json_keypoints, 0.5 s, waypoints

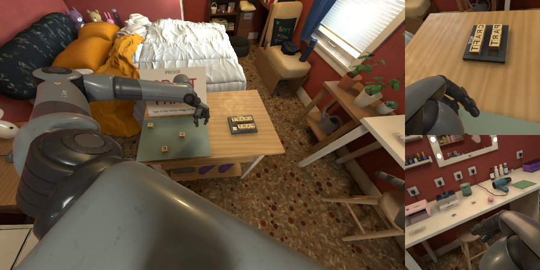R 420 -409 1080, 76 -4 -65, -10 -99 -6, 96, tips 17 -13 122, 29 106 123, 6 107 125, -18 107 121. L 491 240 885, -44 -15 -89, -87 33 37, 21, tips 17 -21 123, 26 -72 125, 6 -44 75, -13 -40 67. Base. Head 27 58. Camera 111 32 1448, 48 25 -84, 46 -89 0
{"right": {"points": [328.9, -404.3, 1158.0, 425.7, -351.6, 1083.1, 413.6, -466.8, 1076.3], "thumb": [16.8, -12.7, 121.9], "index": [29.1, 106.0, 123.5], "middle": [5.6, 107.0, 124.6], "ring": [-18.0, 106.8, 121.1]}, "left": {"points": [543.6, 257.8, 991.8, 473.7, 246.6, 892.8, 509.0, 233.1, 877.8], "thumb": [17.0, -20.6, 123.2], "index": [25.8, -72.1, 125.0], "middle": [5.6, -43.5, 74.5], "ring": [-13.1, -40.4, 66.7]}, "base": [0.0, 0.0, 0.000], "head": [0.480, 1.004]}

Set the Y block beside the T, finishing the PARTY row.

{"right": {"points": [329.0, -404.4, 1157.9, 425.9, -351.8, 1083.0, 413.7, -467.0, 1076.2]}, "left": {"points": [497.1, 345.7, 966.2, 430.0, 334.5, 865.3, 454.0, 302.2, 861.0], "thumb": [17.1, -20.7, 123.2], "index": [25.7, -72.1, 125.0], "middle": [5.6, -43.7, 74.2], "ring": [-13.3, -40.6, 66.5]}, "base": [0.0, 0.1, 0.000]}
